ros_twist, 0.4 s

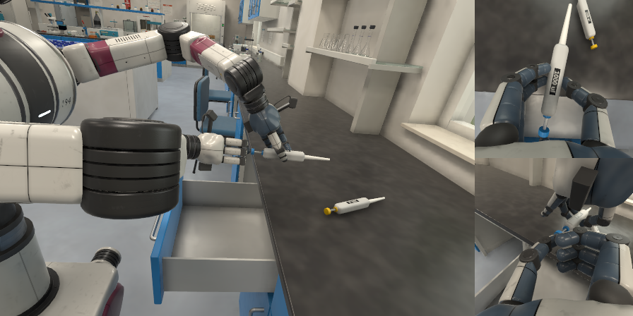R 625 160 965, 88 43 -19, 47 -84 28, 0, tips 0 4 144, 23 11 108, 0 11 108, -23 11 108. L 728 150 967, 54 0 -84, 0 -100 0, 17, tips 0 19 144, 23 -14 146, 0 -16 147, -23 -84 143. Camera 541 -482 1257, 9 89 -44, 99 -6 9

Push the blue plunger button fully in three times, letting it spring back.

right_twist: {linear: {x: 0.026, y: -0.003, z: -0.002}, angular: {x: 0.00, y: 0.00, z: 0.00}}
right_gripper: {position: 0.000}
right_thumb: {thumb_x: 0.000, thumb_y: 0.000, thumb_z: 0.000}
right_index: {index_x: 0.000, index_y: 0.000, index_z: 0.000}
right_middle: {middle_x: 0.000, middle_y: 0.000, middle_z: 0.000}
right_ring: {ring_x: 0.000, ring_y: 0.000, ring_z: 0.000}
left_twist: {linear: {x: 0.000, y: 0.000, z: 0.000}, angular: {x: 0.00, y: 0.00, z: 0.00}}
left_gripper: {position: 0.003}
left_thumb: {thumb_x: 0.000, thumb_y: 0.000, thumb_z: 0.000}
left_index: {index_x: 0.000, index_y: 0.000, index_z: 0.000}
left_middle: {middle_x: 0.000, middle_y: 0.000, middle_z: 0.000}
left_ring: {ring_x: 0.000, ring_y: 0.000, ring_z: 0.000}
